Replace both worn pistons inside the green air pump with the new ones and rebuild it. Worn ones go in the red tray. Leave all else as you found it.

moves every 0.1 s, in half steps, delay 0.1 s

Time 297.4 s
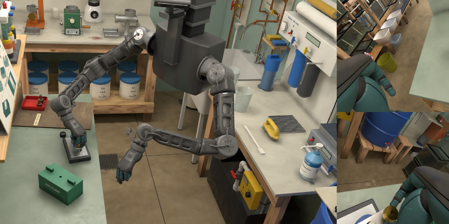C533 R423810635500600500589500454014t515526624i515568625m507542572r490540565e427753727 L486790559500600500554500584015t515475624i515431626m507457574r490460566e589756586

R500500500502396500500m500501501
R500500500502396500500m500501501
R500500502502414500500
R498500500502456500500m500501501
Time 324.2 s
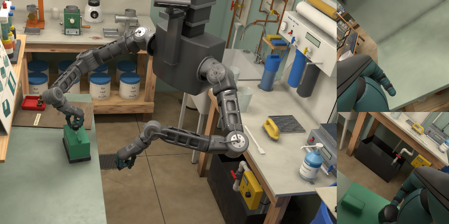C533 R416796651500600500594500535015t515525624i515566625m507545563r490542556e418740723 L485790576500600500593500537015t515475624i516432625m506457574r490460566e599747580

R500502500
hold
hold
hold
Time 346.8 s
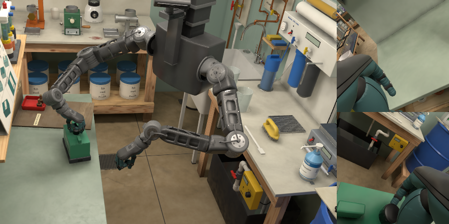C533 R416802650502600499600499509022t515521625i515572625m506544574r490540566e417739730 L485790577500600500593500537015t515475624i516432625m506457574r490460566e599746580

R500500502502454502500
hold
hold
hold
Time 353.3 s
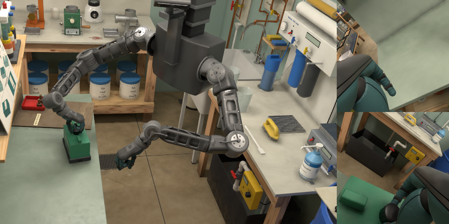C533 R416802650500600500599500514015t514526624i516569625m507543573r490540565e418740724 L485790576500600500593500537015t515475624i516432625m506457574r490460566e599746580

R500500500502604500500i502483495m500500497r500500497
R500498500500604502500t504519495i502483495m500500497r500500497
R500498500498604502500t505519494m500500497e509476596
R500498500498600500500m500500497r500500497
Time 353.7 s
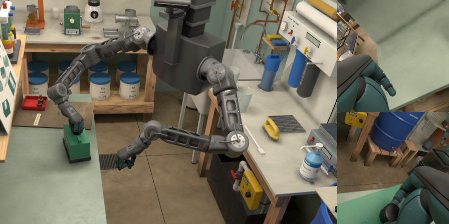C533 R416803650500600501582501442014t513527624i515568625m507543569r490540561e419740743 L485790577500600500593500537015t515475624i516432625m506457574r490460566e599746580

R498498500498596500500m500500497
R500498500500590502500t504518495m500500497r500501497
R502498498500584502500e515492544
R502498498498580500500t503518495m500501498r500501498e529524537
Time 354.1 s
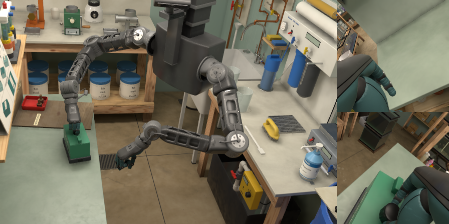C533 R416803650500600501526501403013t515527624i515568625m507543565r490541558e420734758 L485790577500600500593500537015t515475624i516432625m506457574r490460566e599746580

R503498496498582500500e545556528
R501496496500584502500m500501498r500501499e563586513
R500496498500590502500e572598497
R500498498500598502500
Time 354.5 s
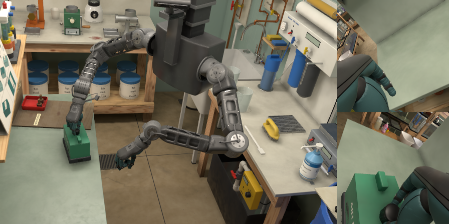C533 R416803650501600500466501406014t514527624i515568625m507544563r490542556e429744764 L485790577500600500593500537015t515475624i516432625m506457574r490460566e599747580

R498496498502604502500r499501499
R498496498502606502500
R498496498502606502500
R498496500502604502500
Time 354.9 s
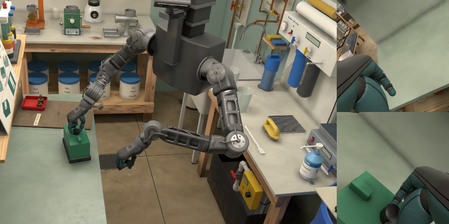C533 R416803650502600500411501455014t511527624i515567625m507545563r489543556e444763755 L485790577500600500593500537015t515475624i516432625m506457574r490460566e599747580

R498496500502576502500t509519494
R500500500500474500500
Rt514519495
hold
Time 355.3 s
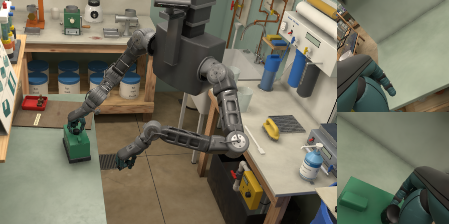C533 R416803650501600499404501472014t513526624i515567625m507545563r489543555e450771746 L485790577500600500593500537015t515475624i516432625m506457574r490460566e599747580

hold
hold
R500500500
hold
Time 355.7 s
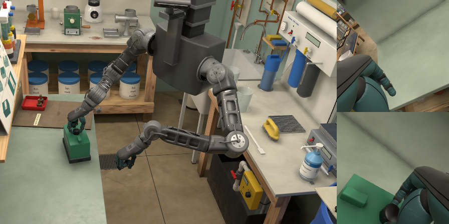C533 R416803650501600499405501470014t514526624i515567625m507545563r489543555e449769749 L485790577500600500593500537015t515475624i516432625m506457574r490460566e599747580

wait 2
Rt506515496i501488497
R500500498t502505499i500496499
Rt500499500i500501500
R500502498t500497500i500503500
Rt501495500i500505500
Rt502492500i500508500m500499505r500498504
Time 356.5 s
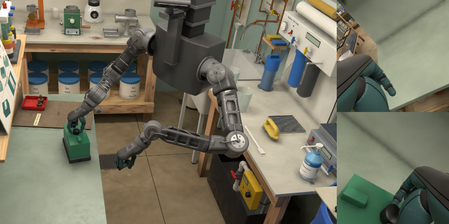C533 R416803650501600499405501470018t513524624i515569625m507545563r489543555e449769749 L485790577500600500593500537015t515475624i516432625m506457574r490460566e599747580

Rt502494500i500508500m500498507r500499505
Rt501497500i500507500m500499509r500500506
Ri500505500r501499506
Rm499501504
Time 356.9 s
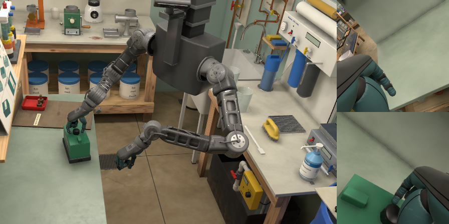C533 R416803650501600499405501470028t515517624i515578625m507543571r489542561e449769749 L485790577500600500593500537015t515475624i516432625m506457574r490460566e599747580

R500496500r501499504
R500476500i500499501m500500502
R504454503i500496500m500500501r500500501
R513440515
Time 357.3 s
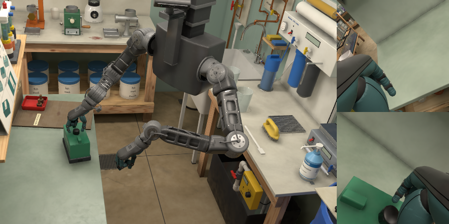C533 R417800650502600499404501470029t515517624i515580625m506543574r490541566e449769748 L485790577500600500593500537015t515475624i516432625m506457574r490460566e599747580

R525434528i500497500
R533438537500502500500
R537444540
R533456536
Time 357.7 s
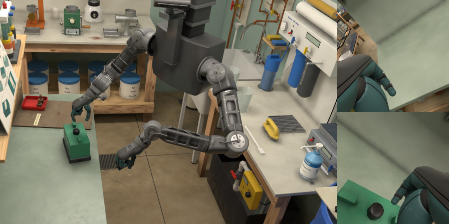C533 R422786657501600499404501471027t515517624i515576625m506543574r490541566e448768751 L485790577500600500593500537015t515475624i516432625m506457574r490460566e599747580

R525466526e495490515
R514482513e494492509
Re498498502
hold
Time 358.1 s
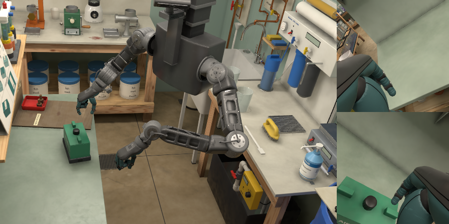C533 R426780661501600499404501471027t515517624i515576626m506543574r490541566e448766754 L485790577500600500593500537015t515475624i516432625m506457574r490460566e599746580

hold
hold
hold
hold
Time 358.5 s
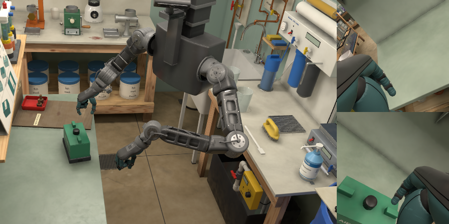C533 R427780661501600499404501471027t515517624i515576626m506543574r490541566e448766754 L485790577500600500593500537015t515475624i516432625m506457574r490460566e599747580

hold
hold
hold
hold
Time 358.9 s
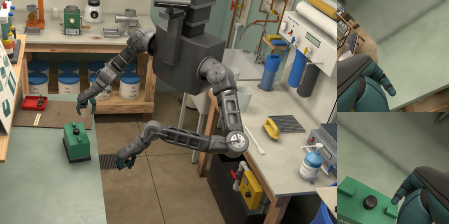C533 R427780661501600499404501471027t515517624i515576626m506543574r490541566e448766754 L485790577500600500593500537015t515475624i516432625m506457574r490460566e599747580

done
